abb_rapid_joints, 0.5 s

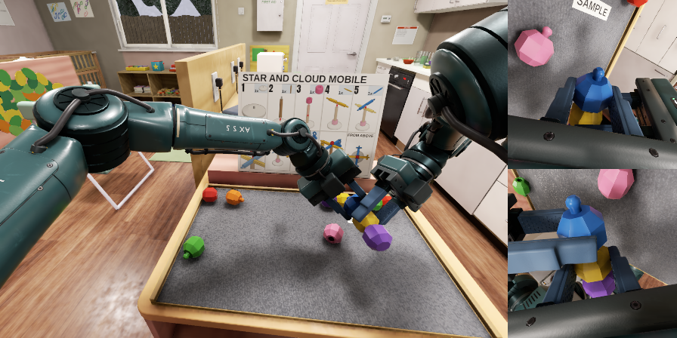R joints 123 -15 146 81 59 103 -55, 452 -173 123, -40 62 -68, 12 -70 -71, 40. L joints 105 5 -111 73 -35 40 51, 492 -164 122, -5 -71 -70, 14 -70 70, 40. Torso joints 284. Base. Camera 119 9 434, 85 9 -53, 11 -99 0
T_ROB_R: MoveAbsJ [123.4,-14.7,146.4,81.1,59.4,102.6,-55.2], vmax, fine, tool0;
T_ROB_R: g_MoveTo 39.8;
T_ROB_L: MoveAbsJ [105.0,5.0,-110.9,73.2,-35.2,40.5,50.6], vmax, fine, tool0;
T_ROB_L: g_MoveTo 39.8;
Set_torso [283.5];
Set_base [0.0,0.0,0.0];

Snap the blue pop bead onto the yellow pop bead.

T_ROB_R: MoveAbsJ [123.5,-14.3,146.2,79.8,61.1,101.5,-54.6], vmax, fine, tool0;
T_ROB_R: g_MoveTo 26.3;
T_ROB_L: MoveAbsJ [104.3,4.4,-110.1,75.1,-34.2,41.7,50.5], vmax, fine, tool0;
T_ROB_L: g_MoveTo 26.4;
Set_base [-0.2,-0.1,0.0];
